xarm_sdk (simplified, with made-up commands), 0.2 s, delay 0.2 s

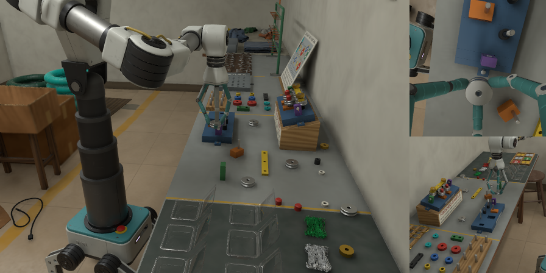R 431 96 89, 0 1 -100, 99 -13 0, 34, tips 0 -21 199, 21 12 199, -21 12 200. Base. Camera 740 -943 544, -29 86 -42, 95 32 0
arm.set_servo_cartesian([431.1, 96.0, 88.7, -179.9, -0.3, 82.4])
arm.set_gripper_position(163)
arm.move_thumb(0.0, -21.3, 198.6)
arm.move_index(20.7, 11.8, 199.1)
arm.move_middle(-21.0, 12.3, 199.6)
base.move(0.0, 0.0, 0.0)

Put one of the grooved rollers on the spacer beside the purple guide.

arm.set_servo_cartesian([440.5, 181.1, 111.8, -179.7, -0.4, 84.9])
arm.set_gripper_position(92)
arm.move_thumb(0.0, -3.9, 193.7)
arm.move_index(-4.1, -0.2, 190.2)
arm.move_middle(4.5, -2.6, 189.5)
